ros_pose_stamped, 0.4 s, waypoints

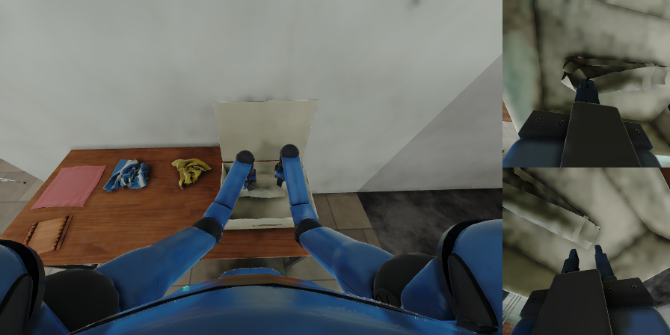R 562 -181 125, 0 0 -100, 78 -63 0, 33. L 554 3 106, 0 0 -100, 0 -100 0, 2. Base. Camera 104 -3 874, 60 -2 -80, -4 -100 0
right_pose: {position: {x: 0.5621, y: -0.1813, z: 0.1249}, orientation: {x: -0.903, y: -0.430, z: 0.000, w: 0.002}}
right_gripper: {position: 0.0328}
left_pose: {position: {x: 0.5535, y: 0.0026, z: 0.1062}, orientation: {x: 1.000, y: -0.002, z: 0.001, w: 0.001}}
left_gripper: {position: 0.0018}
base: {forward: 0.0000, left: 0.0000, turn_left: 0.000}

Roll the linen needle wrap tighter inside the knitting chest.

right_pose: {position: {x: 0.5599, y: -0.1853, z: 0.1329}, orientation: {x: -0.844, y: -0.537, z: 0.000, w: 0.002}}
right_gripper: {position: 0.0358}
left_pose: {position: {x: 0.5475, y: 0.0028, z: 0.1102}, orientation: {x: 1.000, y: -0.003, z: -0.001, w: 0.000}}
left_gripper: {position: 0.0009}
base: {forward: 0.0000, left: -0.0002, turn_left: 0.000}
